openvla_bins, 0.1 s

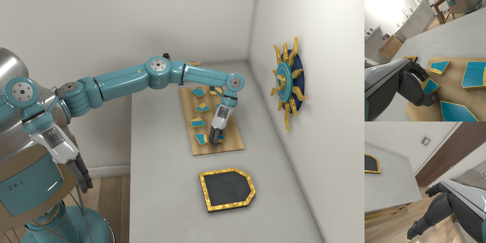R -264 123 807, 2 71 70, 71 49 -51, 96, tips 15 -12 123, 21 106 124, 4 106 125. L 136 59 1277, 2 71 70, 41 -64 64, 50, tips 15 -14 124, 24 -79 125, 6 -79 125. Camera 966, -2 -71 -70

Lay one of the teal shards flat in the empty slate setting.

128 128 128 128 128 128 255 128 128 128 128 128 128 128 128 128 129 129 130 128 128 128 132 128 128 128 128 128 128 128 128 128
